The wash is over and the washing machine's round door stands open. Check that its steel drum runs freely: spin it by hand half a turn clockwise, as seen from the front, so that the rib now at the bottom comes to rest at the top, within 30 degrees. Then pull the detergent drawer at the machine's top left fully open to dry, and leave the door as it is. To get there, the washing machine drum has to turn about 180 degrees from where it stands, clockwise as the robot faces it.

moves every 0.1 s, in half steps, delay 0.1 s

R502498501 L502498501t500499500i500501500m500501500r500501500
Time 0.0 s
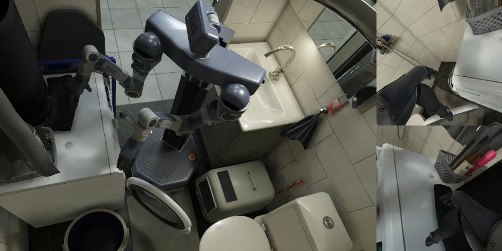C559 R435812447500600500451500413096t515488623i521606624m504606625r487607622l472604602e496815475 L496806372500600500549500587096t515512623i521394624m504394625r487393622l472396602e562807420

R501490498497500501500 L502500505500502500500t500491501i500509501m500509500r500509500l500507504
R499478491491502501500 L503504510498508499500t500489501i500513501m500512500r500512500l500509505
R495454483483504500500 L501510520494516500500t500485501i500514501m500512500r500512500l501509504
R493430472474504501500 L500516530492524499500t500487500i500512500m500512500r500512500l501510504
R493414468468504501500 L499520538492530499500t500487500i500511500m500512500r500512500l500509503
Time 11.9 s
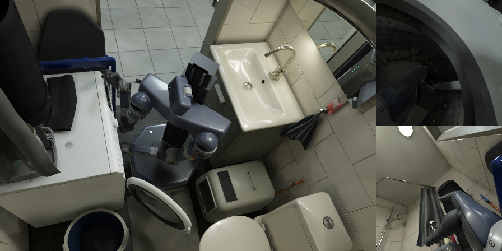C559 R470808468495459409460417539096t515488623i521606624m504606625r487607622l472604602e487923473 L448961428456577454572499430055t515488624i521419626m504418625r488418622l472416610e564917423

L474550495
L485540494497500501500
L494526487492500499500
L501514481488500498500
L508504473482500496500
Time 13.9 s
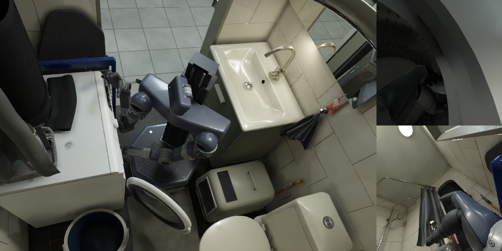C559 R470808468495459409460417539096t515488623i521606624m504606625r487607622l472604602e487923473 L451953389471515405564429469055t515488624i521419626m503419626r488418622l472416610e555912419

L508446477464498493500m501501499
L508444479464498493500
L506444483465498491500e494496504
L505444487465498491500m500502500
L503442491464500493500
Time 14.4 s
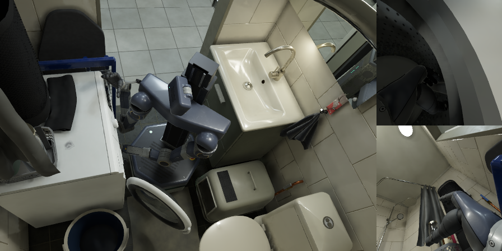C559 R470808468495459409460417539096t515488623i521606624m504606625r487607622l472604602e487923473 L453937383473485405558418497055t515488624i521419626m504418625r488418622l472416610e554911418

L502442494462500493500
L501442498462498493500
L501442503465498491500
L500442506465500491500
L498442510464500493500m499501501
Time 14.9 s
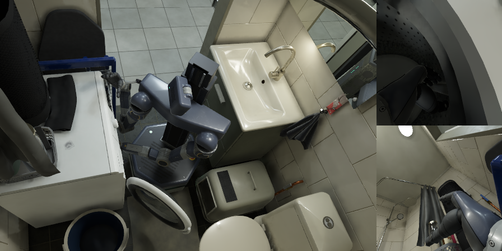C559 R470808468495459409460417539096t515488623i521606624m504606625r487607622l472604602e487923473 L453922382471458414552418523055t515488624i521419626m504418625r488418622l472416610e552910417

L497442514464500493500
L496444518464500493500
L494446521464500493500
L495448524464500493500
L494450528462500493500
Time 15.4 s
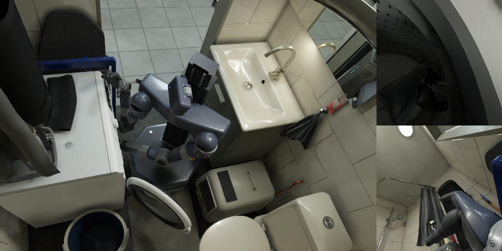C559 R470808468495459409460417539096t515488623i521606624m504606625r487607622l472604602e487923473 L451905387466432434545427552055t515488624i521419626m504418626r488418622l472416610e550908416

L493450531462500493500m500501499
L491454535465502491500
L491456537465502491500
L489460541464500493500
L489462543464500493500
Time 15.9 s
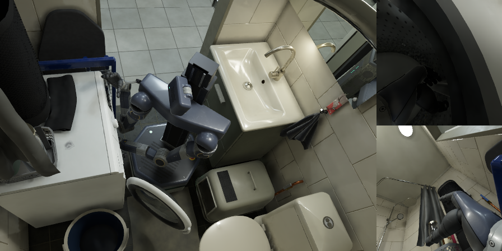C559 R470808468495459409460417539096t515488623i521606624m504606625r487607622l472604602e487923473 L449893395460418458541444572055t515488624i521419626m504418625r488418622l472416610e548906415

L489464547465502491500m500502500
L489468547465502491500
L488472549464502493500
L488476551464502493500
L487480553465502491500
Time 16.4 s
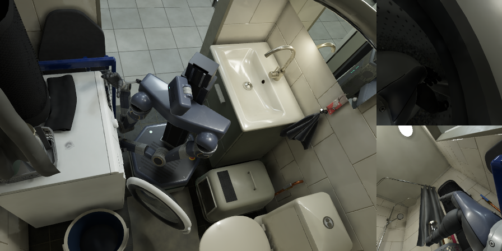C559 R470808468495459409460417539096t515488623i521606624m504606625r487607622l472604602e487923473 L445882410453412491538470588055t515488624i521419626m504418625r488418622l472416610e545904415

L488484551465502491500
L489490547469502493500m501502500
L490494539475502493500
L493496531479502494500m501500500
L495496524482500496500m500499500
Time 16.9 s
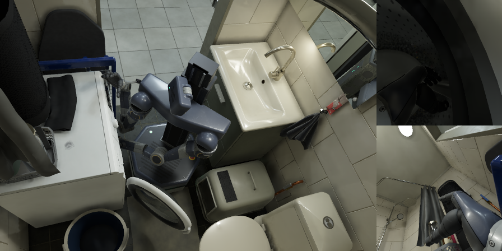C559 R470808468495459409460417539096t515488623i521606624m504606625r487607622l472604602e487923473 L441879423447417515538493592055t515488624i521419626m504419625r488418622l472416610e543902416

L496498516488500498500m499499500
L498498512
L500498506498500499500
hold
hold
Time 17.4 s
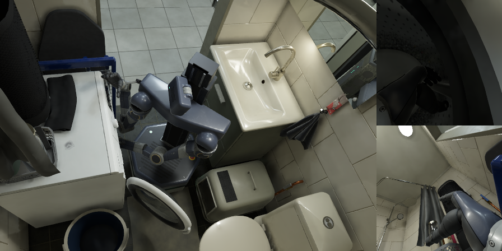C559 R470808468495459409460417539096t515488623i521606624m504606625r487607622l472604602e487923473 L439879429445421525538503593056t515488624i521419626m504417625r488418622l472416610e543901416

L503498499
hold
hold
L504506501501502498500
L506514502502504494500
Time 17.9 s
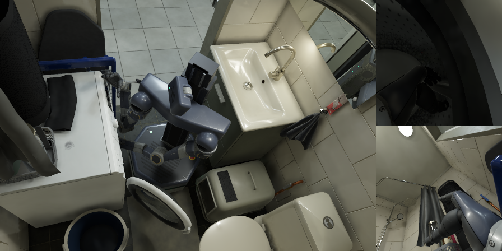C559 R470808468495459409460417539096t515488623i521606624m504606625r487607622l472604602e487923473 L440879429445421525538503592055t515488624i521419626m504418625r488418622l472416610e543901416

L510530502508508490500
L517542500513512488500e538538490
L524548494526518486500
L528548489536522488500
L531548490543524488500
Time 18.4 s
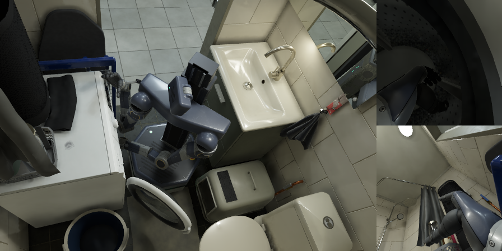C559 R470808468495459409460417539096t515488623i521606624m504606625r487607622l472604602e487923474 L443890428439423520548484586055t515488624i521419626m504418625r488418622l472416610e551909413

L533544491547524489500
L534540495548522490500
L535538498548522490500
L535538498548522492500
L535536498546520491500
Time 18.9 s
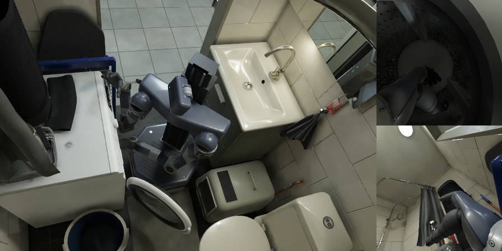C559 R470808468495459409460417539096t515488623i521606624m504606625r487607622l472604602e487923474 L452902425433425500561445558055t515488624i521419626m504418625r488418622l472416610e567919410

L536536500547520489500
L539534499548520490500
L539534499550520493500
L539534499550518493500
L540532500548518492500
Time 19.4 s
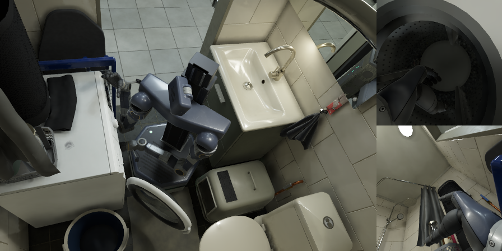C559 R470808468495459409460417539096t515488623i521606624m504606625r487607622l472604602e487923474 L461912424425436481562423514055t515488624i521419626m504418625r488418622l472416610e583924409

L542532501550518493500
L542532501550516493500
L542530501549516495500
L544530503551516495500
L544530503551514495500
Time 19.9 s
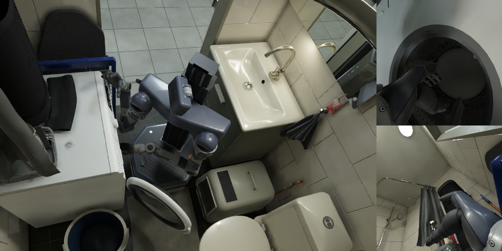C559 R470808468495459409460417539096t515488623i521606624m504606625r487607622l472604602e487923474 L473922424417455468555423467055t515488624i521419626m504418625r488418622l472416610e600926411

L545528504550512497500
L545528504552512498500
L545528504552512498500
L545528504551510500500
L545528504551510500500
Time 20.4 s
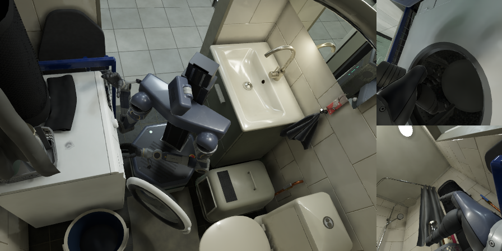C559 R470808468495459409460417539096t515488623i521606624m504606625r487607622l472604602e487923474 L485931425411476461546448428055t515488624i521419626m504418625r488418622l472416610e616924415

L544528503551508500500
L537524503547508500500e533486521
L530520498540506500500
L522514499528504500500
L513508500516500502500
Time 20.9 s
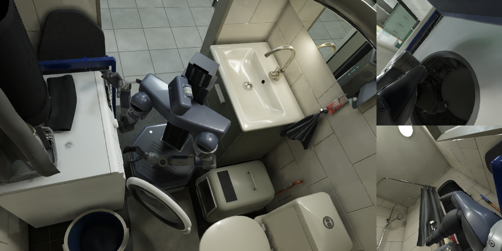C559 R471808468495459409460417539096t515488623i521606624m504606625r487607622l472604602e487923473 L495939425408494461540484410055t515488624i521419626m504418625r488418622l472416610e627920420

hold
L501500498502500501500
L500500500
hold
hold
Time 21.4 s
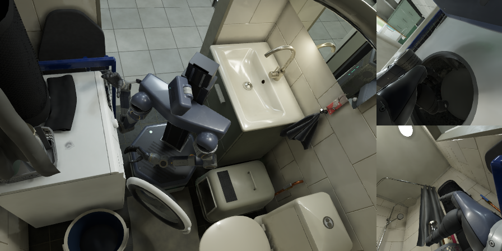C559 R470808468495459409460417539096t515488623i521606624m504606625r487607622l472604602e487923473 L496939425408495460540489409055t515488624i521419626m504418625r488418622l472416610e628920421

R502496501 L500496500
R502490501e501490498 L500490500e501490498
R502484501e503484497 L500482500e500482500
R503478499e505478498 L502476501e500476500
R503470499e503472499 L503472499e500470500
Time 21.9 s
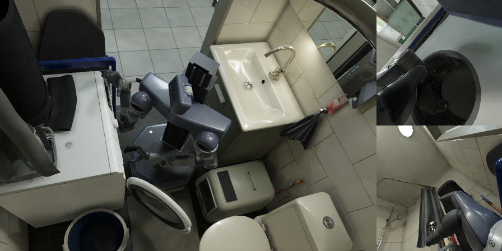C559 R471806468495459409460417540096t515488623i521606624m504606625r487607622l472604602e487921473 L495937425408495460540489409055t515488624i521419626m504418625r488418622l472416610e628918421

R502464501e501464498 L501464498e500464500
R502458501e500460500 L500460500e500460500
R502454501e496456505 L500454500e501458498
R502448501e488454509 L502448501e501458496
R502448501e488454509 L502448501e501458496
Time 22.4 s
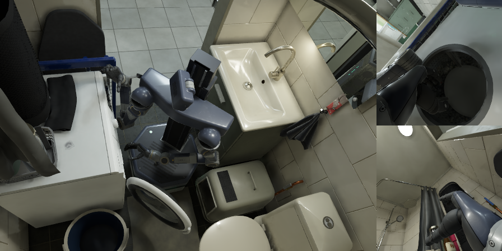C559 R471794468495459409460417539096t515488623i521606624m504606625r487607622l472604602e487911474 L496926425408495460540489409055t515488624i521419626m504418625r488418622l472416610e628908421

R502456501e497458501 L500456500e500458500
R503458499e501460498 L501458498e500460500
R501458498e500460500 L501458498e500460500
R502458501e499460502 L502458501e500460500
R502460501e503460499 L502462501e499460502
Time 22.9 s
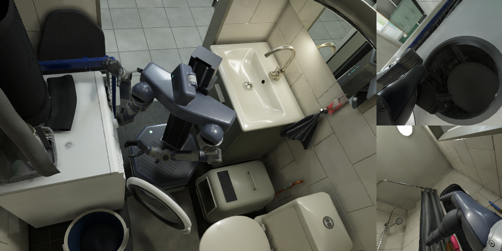C559 R471783468495459409460417539096t515488623i521606624m504606625r487607622l472604602e485899475 L496914425408495460540489409055t515488624i521419626m504418625r488418622l472416610e628897420

R502460501e501460498 L500460500e500460500
R502460501e501460496 L500460500e500460500
R502458501e500458500 L500458500e500458500
R503458499e503460499 L502460501e499458502
R503456499e500458500 L502456501e500458500
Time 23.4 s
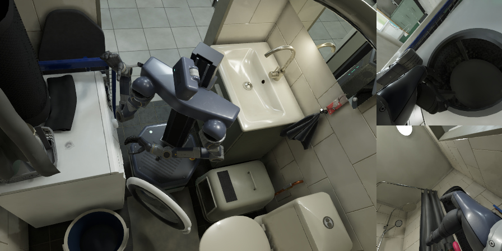C559 R471772468495459409460417539096t515488623i521606624m504606625r487607622l472604602e485888475 L496903425408495460540489409055t515488624i521419626m504418625r488418622l472416610e628885421

R502458501e503458499 L502458501e500458500
R502456501e500458500 L501456498e500458500
R502458501e500458500 L501458498e500458500
R503460499e503460499 L500460500e500460500
R502460501e503462497 L502462501e500460500
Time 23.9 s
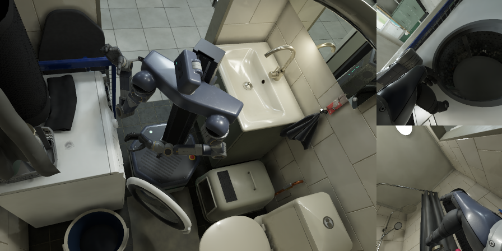C559 R471759468495459409460417539096t515488623i521606624m504606625r487607622l472604602e485876475 L496891425408495460540489409055t515488624i521419626m504418625r488418622l472416610e628874421

R502456501e497458501 L502456501e500458500
R502458501e500458500 L502456501e500458500
R502456501e500458500 L500456500e500460500
R502458501e501458498 L500460500e500458500
R503458499e500458500 L500458500e500458500
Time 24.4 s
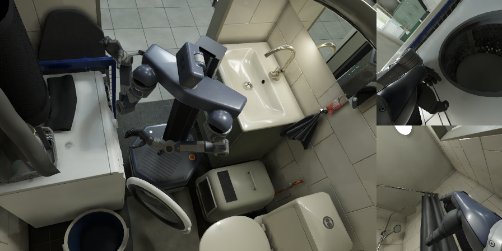C559 R471748468495459409460417539096t515488623i521606624m504606625r487607622l472604602e485865475 L496879425408495460540489409055t515488624i521419626m504418625r488418622l472416610e628862421

R503460499e503460499 L503458499e500460500
R503458499e500460500 L503458499e500460500
R502456501e497458501 L502458501e500460500
R502460501e503460499 L500460500e499460502
R502462501e503462497 L500460500e499460502
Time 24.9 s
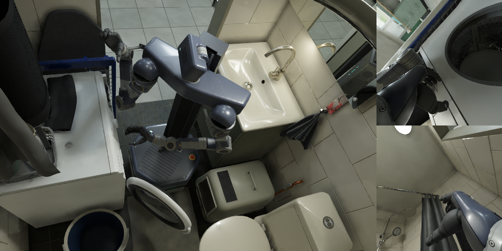C559 R471736468495459409460417539096t515488623i521606624m504606625r487607622l472604602e485853475 L496868425408495460540489409055t515488624i521419626m504418625r488418622l472416610e628851420

R502460501e501460498 L502460501e500460500
R503456499e499458502 L502458501e500458500
R503456499e500458500 L503458499e500458500
R502458501e501460498 L500458500e500458500
R502458501e501460498 L500458500e500458500
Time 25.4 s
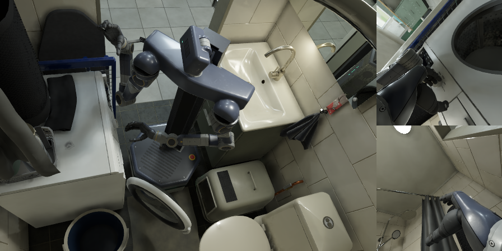C559 R471725468495459409460417539096t515488623i521606624m504606625r487607622l472604602e485842475 L496857425408495460540489409055t515488624i521419626m504418625r488418622l472416610e628840421

R502458501e500458500 L501458498e500458500
R503458499e503460499 L503458499e500458500
R503460499e503460497 L502460501e499458502
R504464501e508462495 L502464501e499458504
R502470501e514466490 L502470501e499460504
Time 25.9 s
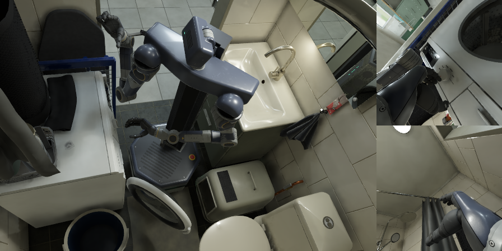C559 R471714468495459409460417539096t515488623i521606624m504606625r487607622l472604602e486831475 L496845425408495460540489409055t515488624i521419626m504418625r488418622l472416610e628828421

R502476501e509474493 L502476501e499470502
R503482499e503482499 L500482500e499482502
R503488499e497490501 L500490500e500492500
Le501498498
L502498501
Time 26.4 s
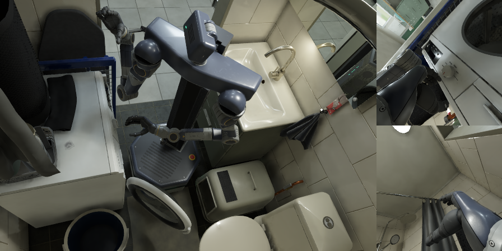C559 R471710468495459409460417540096t515488623i521606624m504606625r487607622l472604602e488824473 L495841425408495460540489409055t515488624i521419626m504418625r488418622l472416610e628821421

hold
hold
L503500497506500500500t500498500i500502500m500502500r500502500
L503504491515500501500t500490500i500510500m500510500r500510500l500508500
L504510484528500504500t500488500i500512500m500512500r500512500l500510500
L505514476540500506500t500488500i500512500m500512500r500512500l500510499
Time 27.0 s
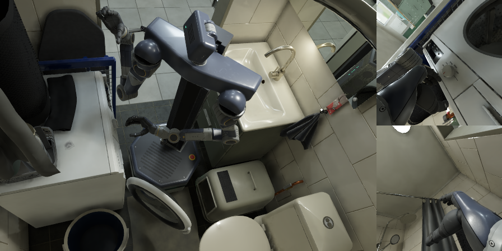C559 R471710468495459409460417539096t515488623i521606624m504606625r487607622l472604602e487824473 L496841425408497460540494408050t515486624i521421626m504421625r488420622l472417610e628821421

L508514471546500508500t500490500r500505500l500509499
L512514468550500510500t500496500i500506500m500505500r500505500l500504500
L512514468552500510500t500497500m500504500r500504500l500505500
R502500501 L514512467550500510500t501500500i500502500m500501500r500504500l500504500
L514512467549498512500t501493498i500505498m500502499
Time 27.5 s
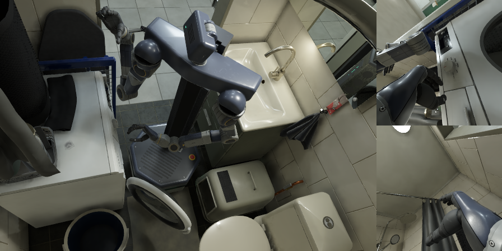C559 R471709468495459409460417539096t515488623i521606624m504606625r487607622l472604602e487824473 L498846417408508462538537415024t515473624i521435626m504434625r488433622l472430609e626822423

L514514467549498512500t500498500i500501500m500501500
L515516465549500512500t500495499i500503499m500502500
L514516467551500512500t500492498i500504499m500503499
L511516466551498512500t500501500i500498500m501500500
L507516464549500512500t500503501i500497501m500499500
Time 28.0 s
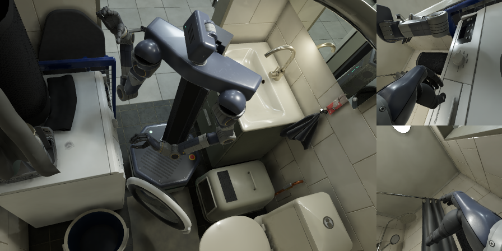C559 R470710468495459409460417539096t515488623i521606624m504606625r487607622l472604602e487824473 L502850408407515467532575443015t515467623i521439625m504437625r488435622l472433609e622823422

L502516460549500512500
L496518458549498512500
L485514458545500510500
L475510463539502510500
L468504471531502507500
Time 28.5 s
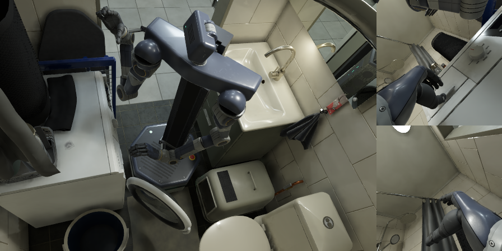C559 R470710468495459409460417539096t515488623i521606624m504606625r487607622l472604602e487824473 L501855397405518475523596483019t515470624i521436626m504436625r488435622l472433609e614826419

L466500483523504506500
L471500492516504504500
L482500496509504503500
L494498500504502501500
hold
